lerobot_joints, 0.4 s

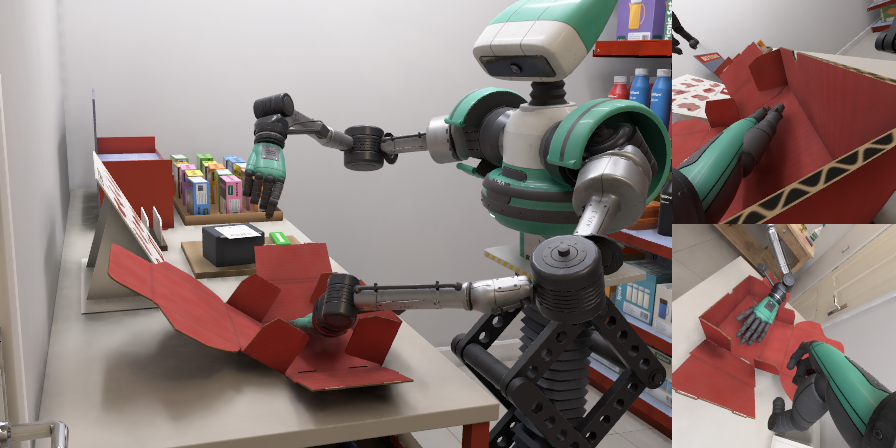R joints 75 48 -56 94 93 -78 -43, 529 -152 1072, 17 -8 -98, 17 98 -5, 29, tips 16 16 108, 16 77 108, 6 44 74, -10 40 66, -22 39 60. L joints 57 41 -69 82 110 -57 -72, 476 73 848, 0 -21 -98, 4 98 -21, 29, tips 55 -104 74, 26 -142 98, 4 -154 101, -18 -144 98, -40 -123 85. Torso joints 295. Base. Camera 840 1270 1379, -29 -93 -22, -95 30 1
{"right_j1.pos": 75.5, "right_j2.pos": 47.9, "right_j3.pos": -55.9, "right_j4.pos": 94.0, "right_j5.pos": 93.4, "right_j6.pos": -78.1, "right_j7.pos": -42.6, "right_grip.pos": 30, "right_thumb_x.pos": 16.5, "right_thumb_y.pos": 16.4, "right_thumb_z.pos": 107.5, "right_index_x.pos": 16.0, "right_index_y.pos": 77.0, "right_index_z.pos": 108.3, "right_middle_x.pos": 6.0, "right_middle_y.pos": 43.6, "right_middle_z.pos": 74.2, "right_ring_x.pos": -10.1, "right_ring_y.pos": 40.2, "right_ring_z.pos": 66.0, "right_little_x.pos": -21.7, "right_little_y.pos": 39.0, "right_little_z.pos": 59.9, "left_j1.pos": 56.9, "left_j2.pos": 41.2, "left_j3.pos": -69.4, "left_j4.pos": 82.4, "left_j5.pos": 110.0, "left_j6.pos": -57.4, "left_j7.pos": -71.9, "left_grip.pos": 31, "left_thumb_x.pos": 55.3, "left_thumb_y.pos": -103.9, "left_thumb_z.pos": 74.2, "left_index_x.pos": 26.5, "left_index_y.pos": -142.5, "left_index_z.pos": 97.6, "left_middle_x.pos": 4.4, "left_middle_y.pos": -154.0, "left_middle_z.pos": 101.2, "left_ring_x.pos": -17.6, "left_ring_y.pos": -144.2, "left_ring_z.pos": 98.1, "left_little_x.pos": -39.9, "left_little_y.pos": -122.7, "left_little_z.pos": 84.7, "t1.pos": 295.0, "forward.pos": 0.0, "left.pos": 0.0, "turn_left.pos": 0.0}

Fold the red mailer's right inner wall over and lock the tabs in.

{"right_j1.pos": 74.6, "right_j2.pos": 43.3, "right_j3.pos": -58.7, "right_j4.pos": 91.3, "right_j5.pos": 88.4, "right_j6.pos": -74.8, "right_j7.pos": -48.2, "right_grip.pos": 18, "right_thumb_x.pos": 16.4, "right_thumb_y.pos": 23.3, "right_thumb_z.pos": 106.2, "right_index_x.pos": 16.8, "right_index_y.pos": 71.0, "right_index_z.pos": 106.8, "right_middle_x.pos": 6.0, "right_middle_y.pos": 43.7, "right_middle_z.pos": 74.0, "right_ring_x.pos": -10.2, "right_ring_y.pos": 40.2, "right_ring_z.pos": 66.1, "right_little_x.pos": -21.5, "right_little_y.pos": 39.0, "right_little_z.pos": 60.1, "left_j1.pos": 63.5, "left_j2.pos": 36.6, "left_j3.pos": -77.4, "left_j4.pos": 86.8, "left_j5.pos": 97.8, "left_j6.pos": -53.6, "left_j7.pos": -52.8, "left_grip.pos": 15, "left_thumb_x.pos": 55.8, "left_thumb_y.pos": -104.4, "left_thumb_z.pos": 74.4, "left_index_x.pos": 26.4, "left_index_y.pos": -141.2, "left_index_z.pos": 99.1, "left_middle_x.pos": 4.6, "left_middle_y.pos": -145.1, "left_middle_z.pos": 109.9, "left_ring_x.pos": -17.5, "left_ring_y.pos": -143.3, "left_ring_z.pos": 98.3, "left_little_x.pos": -39.8, "left_little_y.pos": -122.7, "left_little_z.pos": 84.6, "t1.pos": 295.5, "forward.pos": 0.0, "left.pos": 0.0, "turn_left.pos": 0.0}
